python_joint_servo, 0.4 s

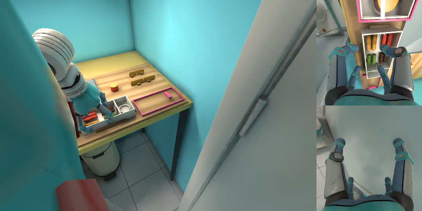R joints -28 7 9 64 110 -28 -46, 188 -365 689, 73 16 -66, 38 -91 20, 126, tips 0 -73 123, 72 0 123, 0 72 123, -72 0 123. L joints -35 54 -14 137 21 -78 -20, 162 406 920, 16 14 -98, -56 83 2, 67, tips 0 40 124, 39 0 123, 0 -40 123, -39 0 123. Torso joints 637. Base. Head 52 43. Camera 126 65 1237, 45 57 -68, 78 -62 0
right.servo_j([-0.490, 0.116, 0.150, 1.120, 1.926, -0.494, -0.803])
right.gripper.move(0.126)
right.move_thumb(0.000, -0.073, 0.123)
right.move_index(0.072, 0.000, 0.123)
right.move_middle(0.000, 0.072, 0.123)
right.move_ring(-0.072, 0.000, 0.123)
left.servo_j([-0.611, 0.939, -0.252, 2.389, 0.374, -1.362, -0.343])
left.gripper.move(0.067)
left.move_thumb(0.000, 0.040, 0.124)
left.move_index(0.039, 0.000, 0.123)
left.move_middle(0.000, -0.040, 0.123)
left.move_ring(-0.039, 0.000, 0.123)
torso.move(0.637)
base.move(0.000, 0.000, 0.000)
head.move(0.899, 0.752)

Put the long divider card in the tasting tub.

right.servo_j([-0.490, 0.117, 0.149, 1.121, 1.925, -0.493, -0.801])
left.servo_j([-0.580, 0.959, -0.228, 2.375, 0.449, -1.375, -0.348])
left.gripper.move(0.054)
left.move_thumb(0.000, 0.030, 0.123)
left.move_index(0.030, 0.000, 0.123)
left.move_middle(0.000, -0.031, 0.123)
left.move_ring(-0.030, 0.000, 0.123)
head.move(0.897, 0.750)
